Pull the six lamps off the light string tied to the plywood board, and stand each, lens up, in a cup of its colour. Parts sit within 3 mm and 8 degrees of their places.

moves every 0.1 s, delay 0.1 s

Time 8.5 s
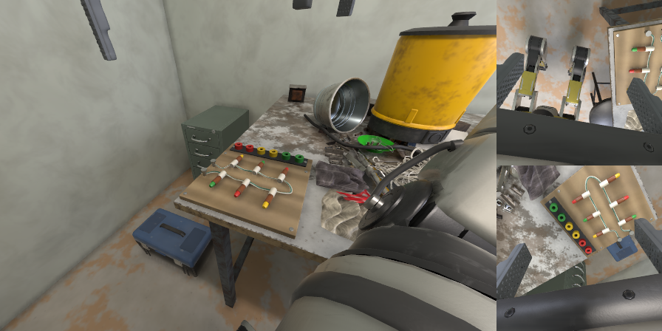C536 R530497332500600500429500430110e578476291 L451509306500600500571500570110e450479238

hold
R500498500 L500498500
R500492500e500492500 L500492500e500492500
R500485500e501484500 L500485500e500483499
R500478500e500479500 L500478500e500479500
R500474500e498478500 L500474500e501481503
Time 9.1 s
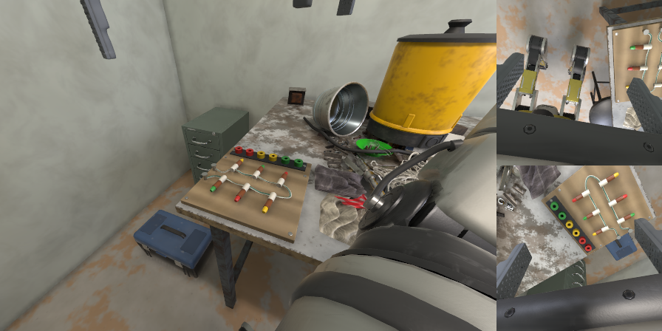C536 R530496332500600500429500430110e578476291 L451508305500600500571500570110e450479238

R500475500e498478500 L500475500e501481503
R500479500e500479500 L500479500e500480500
R500480500e500480500 L500480500e500479500
R500480500e500480500 L500480500e500480500
R500480500e500480500 L500480500e500480500
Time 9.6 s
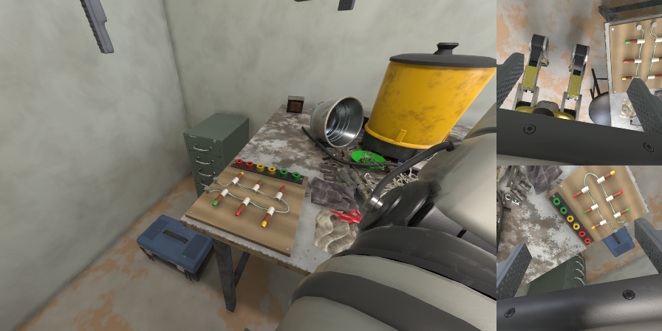C536 R530495332500600500429500430110e577476291 L451507305500600500571500570110e451479239

R500481500e501480500 L500481500e500480500
R500482500e501480500 L500482500e500480499
R500485500e503482500 L500485500e499479497
R500492500e503487500 L500492500e498484497
hold
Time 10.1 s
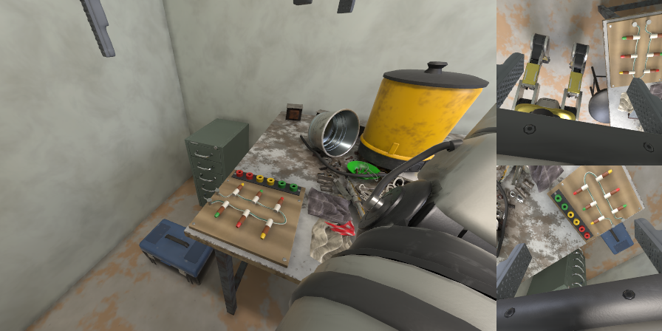C536 R530497332500600500429500430110e578476291 L451509306500600500571500570110e450479238

hold
L500499500
hold
hold
hold
R503502502500501501500
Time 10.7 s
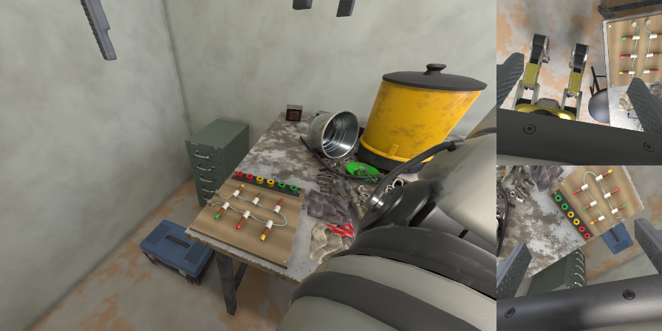C536 R530497332500600500429500430110e578476291 L451509306500600500571500570110e450479238

R509505505499502502500
R515509508498503503500
R518514510498504504500
R521519511497504505500
R523524513496504506500
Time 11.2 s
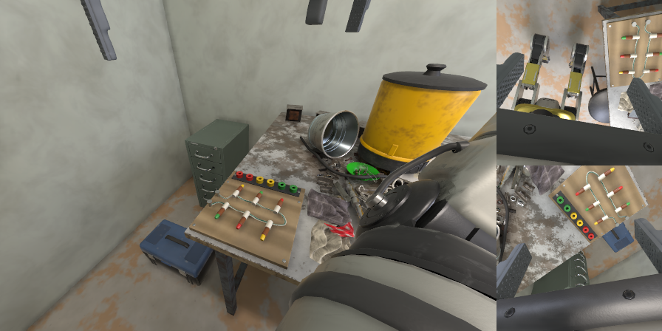C536 R538503336493600497425493434110e587483294 L451509306500600500571500570110e450479238

R522530515495504506500
R518537515495504506500
R513542514494502507500
R507546513493500507500e519541519
R498550511493497506500e514545524
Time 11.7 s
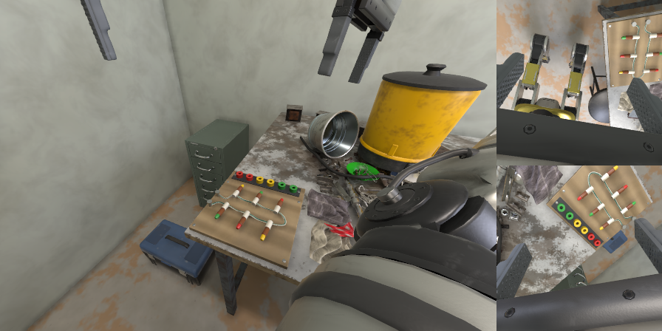C536 R546524344479597486424475440110e599503302 L451509306500600500571500570110e450479238

R488551508494494505500e508547527
R478549505495492505500e501546529
R469546501496490504500e494543530
R460542496498487504500e487542532
R454537492500485503500e479537534
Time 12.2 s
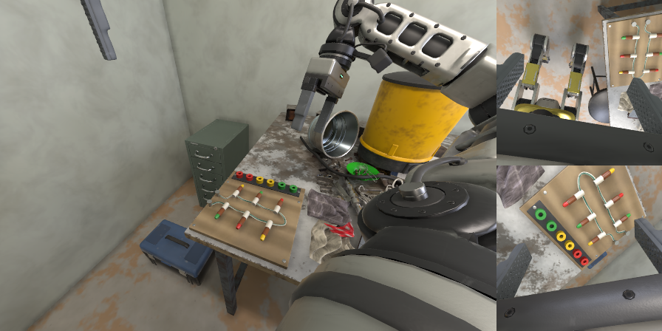C536 R533551346474593474438463430110e599528318 L451509306500600500571500570110e450479238

R451530488502484502500e473530533
R451524484503483502500e469525531
R451519481505483502500e466518528 Le499499499
R454514479507483501500e465511526
R458509478508483501500e463504523
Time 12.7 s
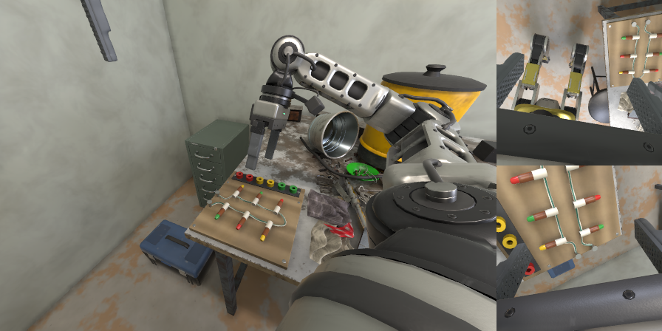C536 R506564336481595474465468412110e581540335 L451509306500600500571500570110e450479238

R463507478508484501500e465500519
R469505479508486501500e468496515
R474504481508488501500e472496511
R479502484507490501500e476495509
R484502487506492500500e480496507
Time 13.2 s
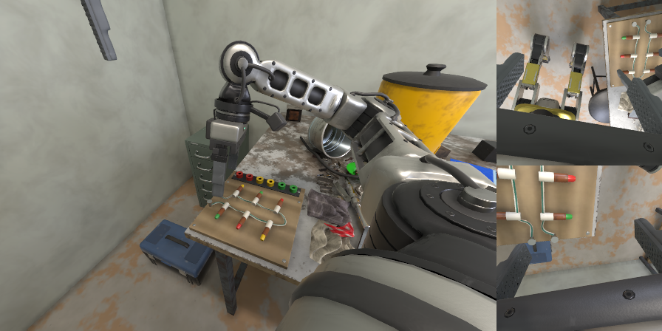C536 R489567326486598484490482402110e564539343 L451509306500600500571500570110e450479238

R489501490505493500500e485494503
R494500494503496500500
R497500497501498500500
hold
R500500500
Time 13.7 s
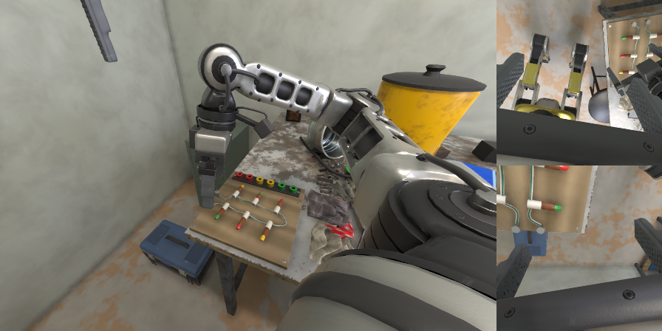C536 R486567323487598488497488401110e559537344 L451509306500600500571500570110e450479238

hold
hold
B500500496
B500500485
B500500470
R501500500 L501500501 B500500455
